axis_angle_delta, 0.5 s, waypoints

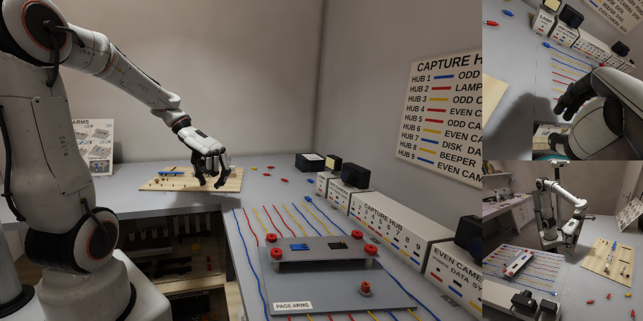R 465 80 97, 0 -1 -100, 45 -89 1, 35, tips 22 39 176, 34 95 178, 9 95 178, -14 57 93, -30 56 84. Base. Camera -17 -500 380, 71 65 -27, 67 -74 0

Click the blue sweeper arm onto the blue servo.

position: 1.4 13.6 0.0; rotation: 0.02 0.01 1.00 33.9; gripper: 3.5; thumb: 0.0 0.0 0.0; ring: 0.0 0.0 0.0; little: 0.1 0.0 0.0
base: 0.0 0.0 0.0
